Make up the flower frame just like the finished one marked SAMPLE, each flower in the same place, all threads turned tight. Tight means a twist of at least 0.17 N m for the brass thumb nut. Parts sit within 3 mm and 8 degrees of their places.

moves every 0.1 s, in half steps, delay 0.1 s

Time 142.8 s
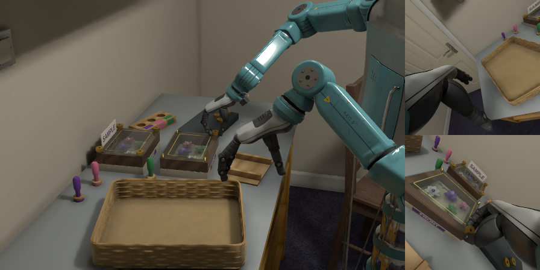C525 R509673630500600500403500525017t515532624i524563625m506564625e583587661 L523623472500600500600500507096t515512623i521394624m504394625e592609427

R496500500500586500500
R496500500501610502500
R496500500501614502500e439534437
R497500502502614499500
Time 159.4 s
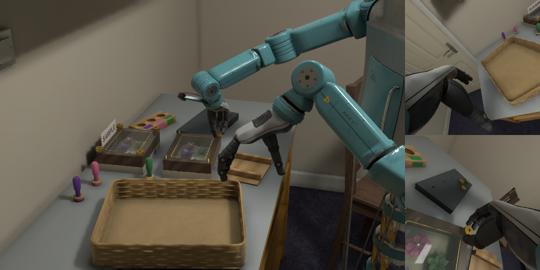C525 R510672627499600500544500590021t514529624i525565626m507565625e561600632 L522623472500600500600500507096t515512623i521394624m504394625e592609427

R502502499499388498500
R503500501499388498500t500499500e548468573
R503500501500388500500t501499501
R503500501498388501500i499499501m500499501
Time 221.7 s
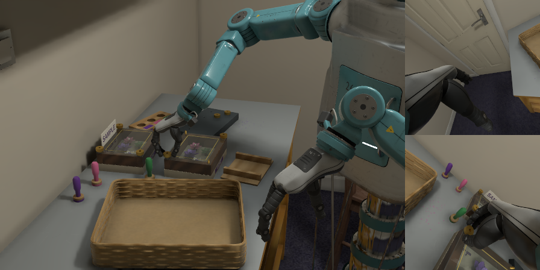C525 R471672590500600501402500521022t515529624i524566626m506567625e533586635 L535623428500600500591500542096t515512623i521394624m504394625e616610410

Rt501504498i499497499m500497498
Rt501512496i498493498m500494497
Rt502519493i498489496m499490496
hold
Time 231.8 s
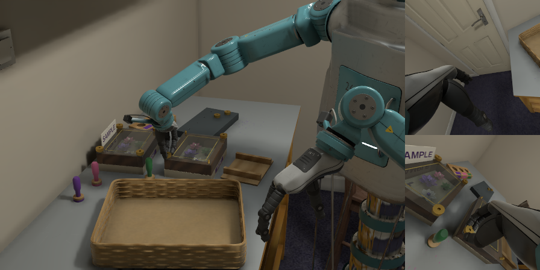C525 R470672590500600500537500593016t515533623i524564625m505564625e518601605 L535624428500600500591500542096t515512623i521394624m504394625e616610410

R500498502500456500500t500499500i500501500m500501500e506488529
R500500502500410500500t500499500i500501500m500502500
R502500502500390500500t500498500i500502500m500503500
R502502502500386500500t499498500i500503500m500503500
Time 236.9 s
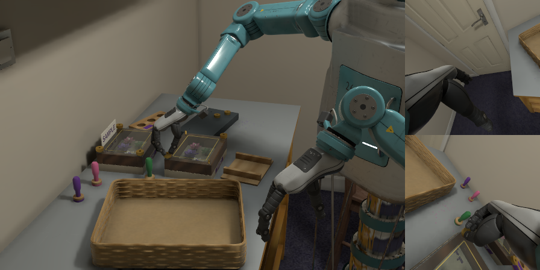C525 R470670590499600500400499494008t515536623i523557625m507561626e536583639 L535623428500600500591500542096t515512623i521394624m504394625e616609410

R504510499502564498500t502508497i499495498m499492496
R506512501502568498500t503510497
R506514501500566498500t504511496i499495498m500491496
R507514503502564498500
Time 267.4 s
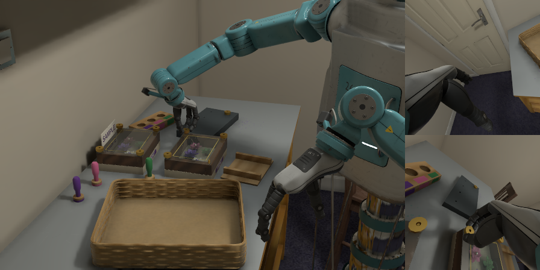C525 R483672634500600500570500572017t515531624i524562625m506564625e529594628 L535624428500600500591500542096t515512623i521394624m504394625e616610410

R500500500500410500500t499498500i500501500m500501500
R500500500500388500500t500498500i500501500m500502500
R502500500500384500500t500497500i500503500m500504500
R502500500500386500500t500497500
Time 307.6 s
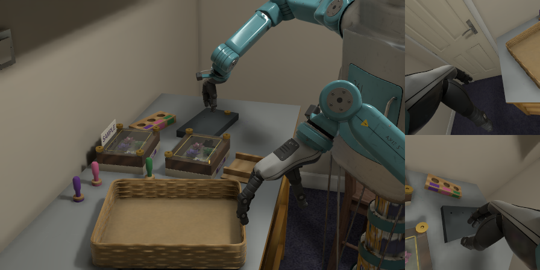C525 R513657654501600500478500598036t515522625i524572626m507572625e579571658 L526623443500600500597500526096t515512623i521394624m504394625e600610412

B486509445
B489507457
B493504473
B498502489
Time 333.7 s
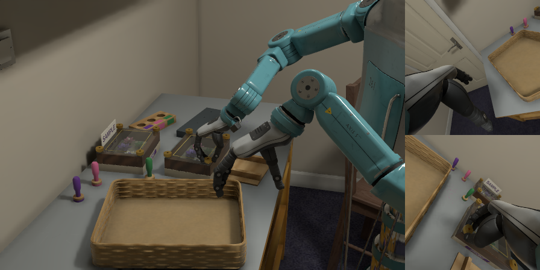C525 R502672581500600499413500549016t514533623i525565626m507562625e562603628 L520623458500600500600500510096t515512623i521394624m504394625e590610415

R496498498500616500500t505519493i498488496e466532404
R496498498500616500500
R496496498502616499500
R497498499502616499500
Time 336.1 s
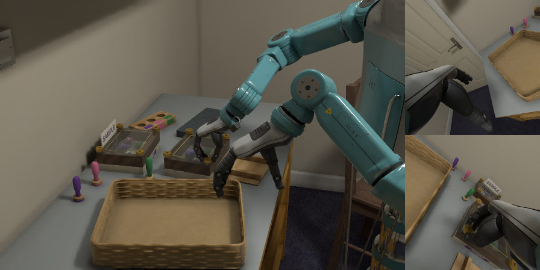C525 R502672581500600499413501549015t514533623i524566625m506561624e562603628 L520623458500600500600500510096t515512623i521394624m504394625e590610415

R499500498501616502500t504519493
R497500499502616499500
R497498499502616499500
R498498501502616499500e473498404
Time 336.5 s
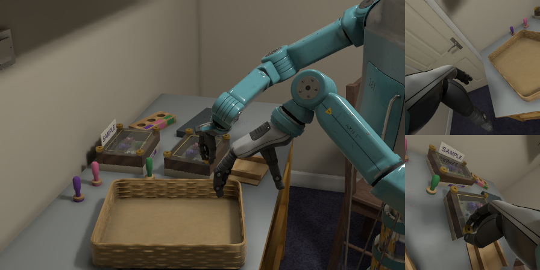C525 R502672580500600499478501598015t513532624i525564625m506560624e555610609 L520623458500600500599500510096t515512623i521394624m504394625e590610415

R501500502503594501500t503512497i499494499m500497499
R501500502503550501500t501501500i500499500m500499500
R502498503500496500500t500499500i500501500m500501500
R500500504500440500500t501499500i500502500m500502500
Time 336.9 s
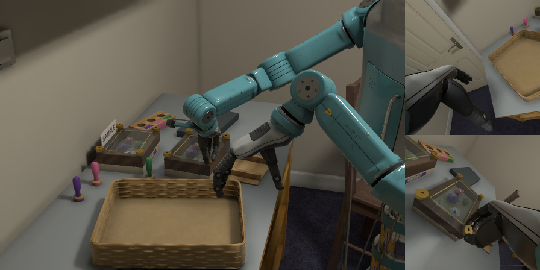C525 R502672580500600500540500592016t512531624i525564626m506561624e551610594 L520624458500600500599500510096t515512623i521394624m504394625e590610415

R501500502500402500500t501499500i500503500m500503500
R503502501500388500500t500499499i500503500m500503500e523492593
R503502501500386500500t499498499i500503500m500503500
R502500499500386500500
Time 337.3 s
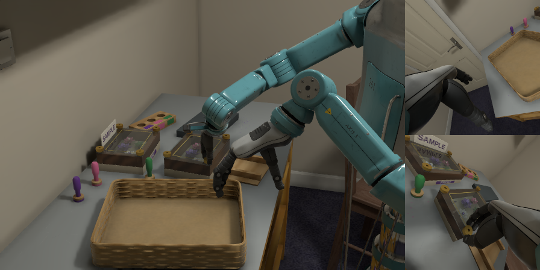C525 R502672580499600500481500598022t513528624i525567626m506563624e555610608 L520623458500600500600500510096t515512623i521394624m504394625e590610415

R502500499499386498500t500499500e530466594
R502500499499386498500t501499501m500502501
R503500501499386498500t502504501i499494500m501497501
R501500502497386499500m501497501e535450575
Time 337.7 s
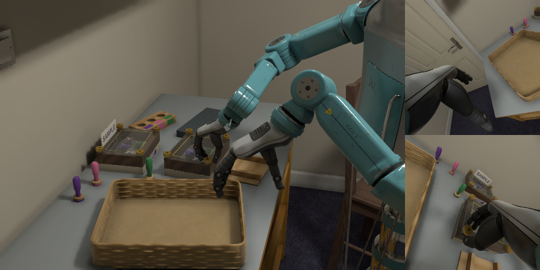C525 R502672580500600500415500552026t513526624i525568626m506566624e561604627 L520624458500600500600500510096t515512623i521394624m504394625e590610415

R500498500498406501500t502505500i499499500m501496500
R501500497498450501500t501503499i499496499m500500499
R502500496497484499500t501510497i499492498m500497498
Rt502516494i499488496m499493496
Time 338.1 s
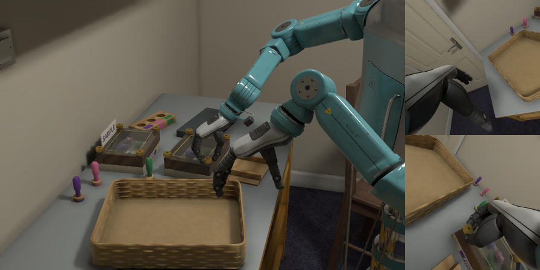C525 R502672581500600501400500492020t515531624i524568626m507564625e567596638 L520623458500600500600500510096t515512623i521394624m504394625e590610415

Rt502518494i498487496m499491496
Ri498486496m500490497
Rm500492497
R501498495500520500500
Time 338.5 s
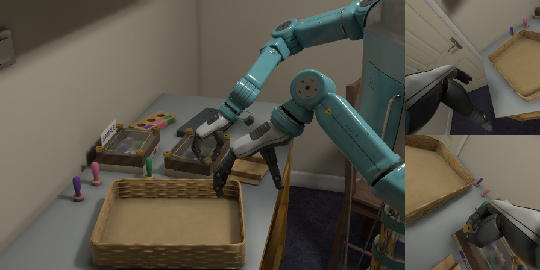C525 R502672581500600500400500491015t515534623i524567626m506562624e567596638 L520623458500600500600500510096t515512623i521394624m504394625e590610415

R500500493500564500500t503517494
R498500492498600501500e470542441
R498498492498614501500e460542421
R496498493500616500500e459542411
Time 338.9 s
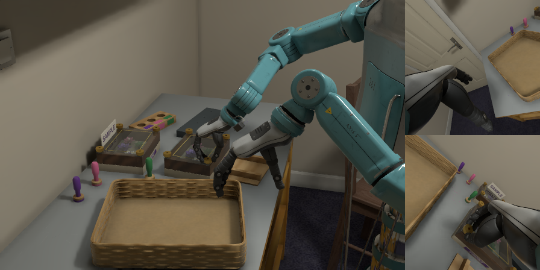C525 R502672581500600500408500540015t513534623i525565626m506562624e564601632 L520623458500600500600500510096t515512623i521394624m504394625e590610415

R496498493500616500500e463538403
R494498494500616500500e469532400
R495498496500616500500t506519493e472524398
R499498498503614501500
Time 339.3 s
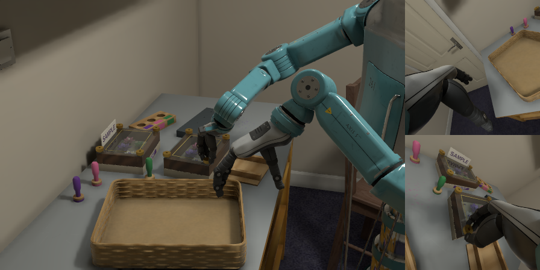C525 R502672580500600499468501595015t513533623i525565626m506561624e556609613 L520623458500600500599500510096t515512623i521394624m504394625e590610415

R497498499503614501500
R498498501502594499500t504511497i499494498m500496499
R501498502502552499500t500501500i500499500m500499500
R501498502501496502500t500499500i500501500m500501500
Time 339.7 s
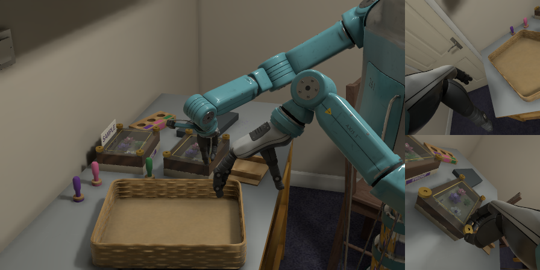C525 R501672579500600500538500592016t513532624i525565625m506561624e552610594 L520624458500600500599500510096t515512623i521394624m504394625e590610415

R501500502501438502500i500502500m500502500e511504554
R501500502500400500500t500499500i500503500m500503500
R503500501499388498500i500503500m500503500
R504502500499386498500t500498499i500503500m500504500
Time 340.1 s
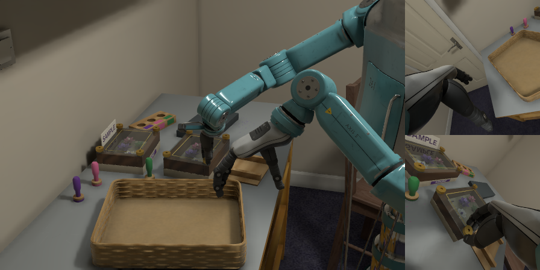C525 R501672580499600500491500600021t513529624i525567626m506564624e554610602 L520623458500600500600500510096t515512623i521394624m504394625e590610415

R503502498500386500500t500498499m500502500e525474597
R502502499500386500500t501497500m500502500
R500500500499386498500t501497501i499500500m500501501
R501500502499386498500t502503501i499494500m501497501e536454584
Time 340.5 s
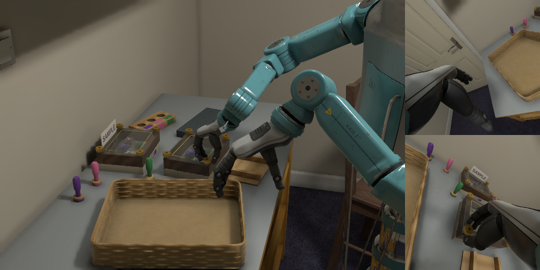C525 R502672580500600500420500560026t513527624i525569626m506567624e559606622 L520624458500600500600500510096t515512623i521394624m504394625e590610415

R501498502497386499500
R500498500497408499500t501505500i500499500m500498500
R502498496498450501500t501501500i499497499
R502500496498506501500t501507498i499493498m500496498
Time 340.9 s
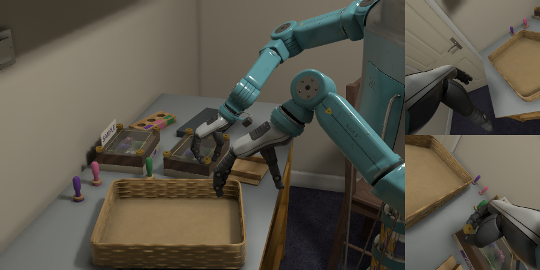C525 R502672581500600501400500493021t515531624i524568626m506566626e566597637 L520623458500600500600500510096t515512623i521394624m504394625e590610415

R500500496497562499500t502514495i499489497m500492497e483524468
R500502496497600499500t502519493i498487496m500489495
R501500497500614500500e462544425
R501500497500616500500i498488497m499489496
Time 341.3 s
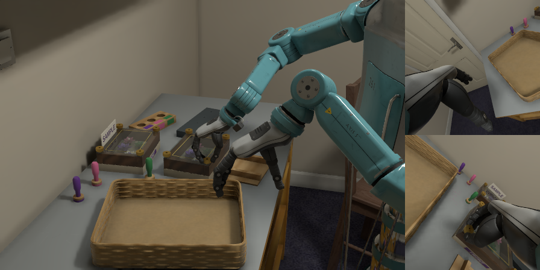C525 R502672580500600499408500540016t515534623i524565625m507565625e564601632 L520623458500600500599500510096t515512623i521394624m504394625e590610415

R499500498500616500500
R500498500502616499500t503518494e469530400
R500500500502616499500i498490497m500491497
R500500500503614501500
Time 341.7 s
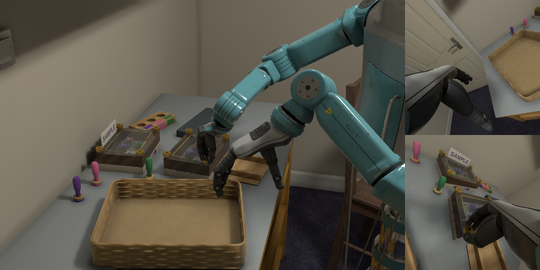C525 R501672580500600499469501595016t515533624i525564625m506563625e557609613 L520623458500600500599500510096t515512623i521394624m504394625e590610415

R500500500503614501500
R500500500502592499500t501511496i499495498m500496498
R503500501500548500500t500501500i500499500m500499500e488488463
R503500501500492500500t500499500i500501500m500501500
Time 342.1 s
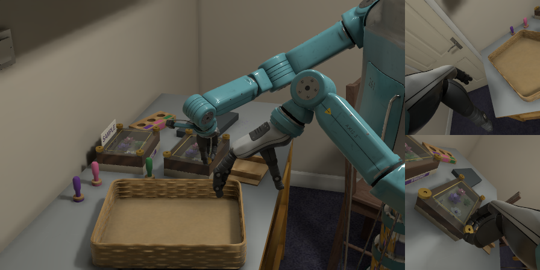C525 R501672579500600500539500592017t515532624i525564625m506563625e552610593 L520624458500600500600500510096t515512623i521394624m504394625e590610415

R501500502500436500500t500499500i500501500m500502500
R503500501500400500500t500499500i500502500m500503500
R503500501500388500500t499498500i500502500m500503500e521494599
R501500502500386500500t499497500i500503500m500503500
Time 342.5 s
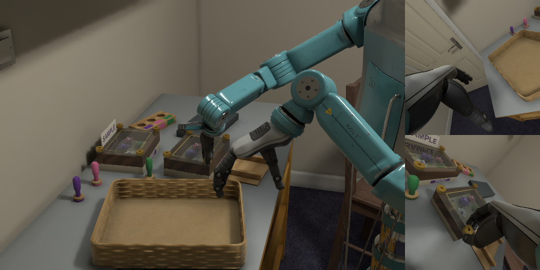C525 R501672580500600500491500600022t516530624i525567626m506566625e554611602 L520623458500600500600500510096t515512623i521394624m504394625e590610415

R501500502500386500500
R502500499499386498500t500497500i499501500e531466596
R502500499499388498500
R501500502497388499500t500504500i499494500m500496500
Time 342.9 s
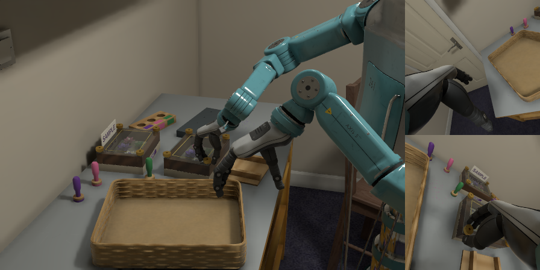C525 R502672580500600500420500560027t515526624i524569626m506568625e559606622 L520623458500600500600500510096t515512623i521394624m504394625e590610415

R499500503497386499500e533452576
R498498501498408501500i500499499m500501500
R499498498497452502500t500501500i500497499m501500500
R501500497497484499500t501503499i499494499m500497499
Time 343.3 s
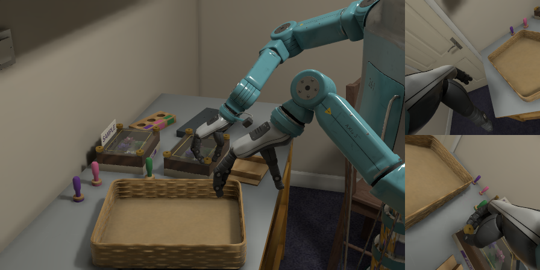C525 R502672580500600501400500493022t515530624i524568626m506567625e566597637 L520623458500600500600500510096t515512623i521394624m504394625e590610415

Rt501510497i499490498m500492498
Rt502517494i498487497m499489496
Rt502518494i498488496m500488496
hold
R500500500500524500500i498488496
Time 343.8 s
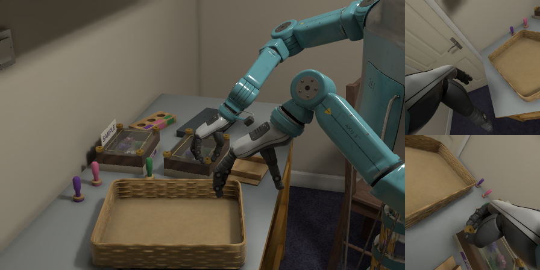C525 R502672580500600500401500490017t516533623i524564625m506566625e566596638 L520623458500600500600500510096t515512623i521394624m504394625e590610415

R497500499500566500500t501517494i498489497
R497500499500600500500e470538441
R497500499500614500500
R498500501501618502500
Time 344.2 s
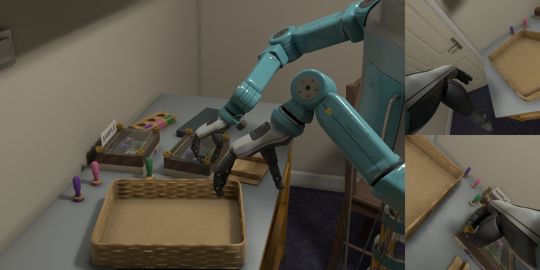C525 R501672580500600499404501530017t515533623i524563625m507566625e563601632 L520623458500600500600500510096t515512623i521394624m504394625e590610415

R500500500501618502500e465538407
R500500500502616499500
R500500500502614499500
R501500502502614499500
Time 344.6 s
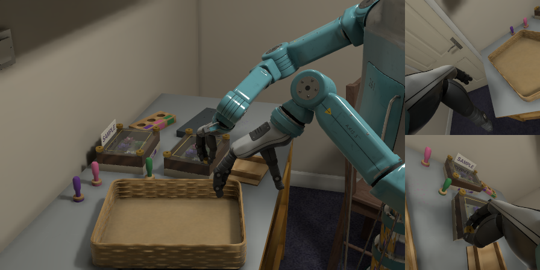C525 R501672579500600499459501591017t515533623i524563625m507565625e556609613 L520624458500600500600500510096t515512623i521394624m504394625e590610415

R501500502502614499500e475496403
R502500499502592499500t501510497i499494498m499494498
R503500498500548500500t500501500i500499500m500499500
R503500498500494500500t500499500i500501500m500501500
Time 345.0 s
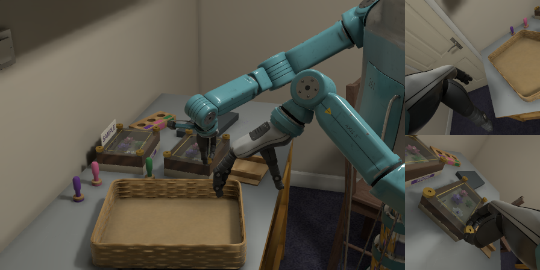C525 R501672580500600500535500594017t516532624i524563625m507565625e551610593 L520623458500600500600500510096t515512623i521394624m504394625e590610415

R502500499501438502500i500501500m500502500
R502500499501400502500t499499500i499502500m500503500
R503500501500386500500t499498500i499502500m500503500e521494599
R501500502499386498500t499497500i499503500m500503500
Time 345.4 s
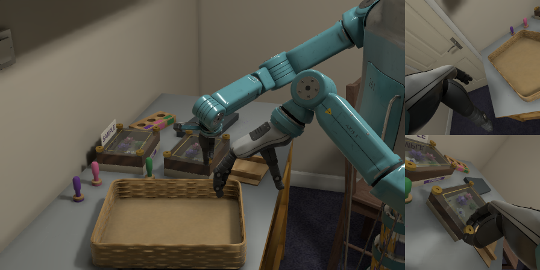C525 R501672579499600500502500600021t516530624i524566626m506567625e554611601 L520623458500600500600500510096t515512623i521394624m504394625e590610415

R500500500499386498500m500501500
R502500499499386498500t500498500e531466596
R501500502497388499500t500498500
R499500503497388499500t500503501i500493500m500495500
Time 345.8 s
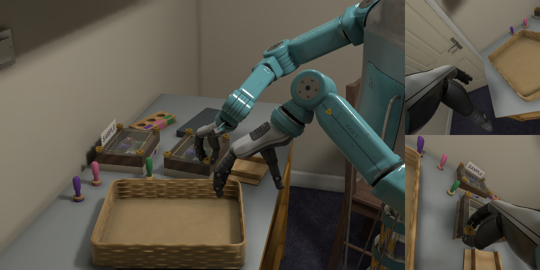C525 R502672579500600501420500560027t515527624i523569626m506569626e561604626 L520623458500600500600500510096t515512623i521394624m504394625e590610415

R499500503498388501500e535452575
R498498501498408501500t500504500m500494499
R500498500498450501500t500501499i500496499m500499499
R499498498497506499500t501507498i499494498m500496498
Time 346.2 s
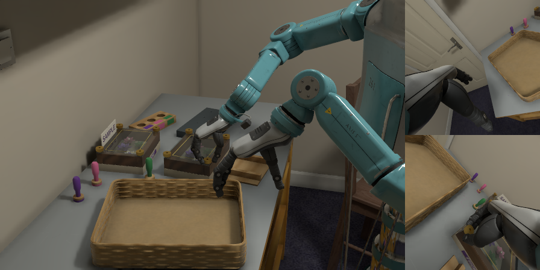C525 R502672580500600501400500497020t515530625i524565627m506565626e566597636 L520623458500600500600500510096t515512623i521394624m504394625e590610415

R498500497497564499500t501514495i499490496m500493497
R498500497498600501500t502520493i498487495m499490496e471540443
R499498498498614501500i498488496m499490496
R497498499500618500500m499489496
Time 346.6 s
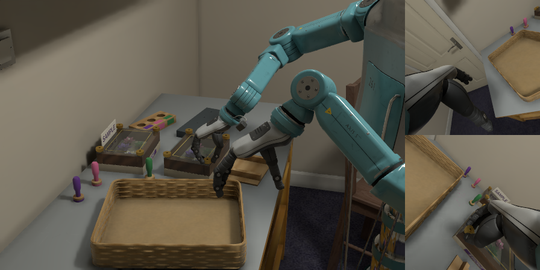C525 R502672580500600500404500529017t514533623i524563625m506565625e564601632 L520623458500600500599500510096t515512623i521394624m504394625e590610415

R497498499500618500500e463538403
R499498498503618501500m500490496
R499498498503616501500
R500498500502616499500
